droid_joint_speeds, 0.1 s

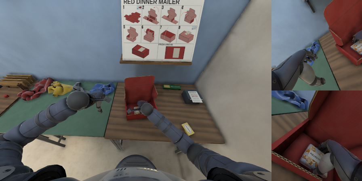R joints 18 13 -47 101 -1 -74 41, 492 -30 888, 0 0 -100, 99 15 0, 77, tips 15 -1 125, 21 94 127, 4 89 126, -12 90 122, -28 93 108. L joints 30 53 -40 139 30 -95 62, 429 212 1067, 0 0 -100, -100 -6 0, 73, tips 15 -3 125, 21 -91 126, 4 -90 125, -12 -91 122, -28 -91 109. Torso joints 835. Base. Head 1 49. Camera 128 1 1544, 66 1 -75, 1 -100 0

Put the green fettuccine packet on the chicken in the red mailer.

[0.03, 0.01, 0.02, 0.17, 0.00, -0.16, -0.02, 0.20, 0.000, 0.000, 0.000, 0.000, 0.000, 0.000, 0.000, 0.000, 0.000, 0.000, 0.000, 0.000, 0.000, 0.000, 0.000, 0.00, 0.00, 0.00, 0.00, 0.00, 0.00, 0.00, 0.25, 0.000, 0.000, 0.000, 0.000, 0.000, 0.000, 0.000, 0.000, 0.000, 0.000, 0.000, 0.000, 0.000, 0.000, 0.000, 0.000, 0.000, 0.000, 0.00, 0.00, 0.00]
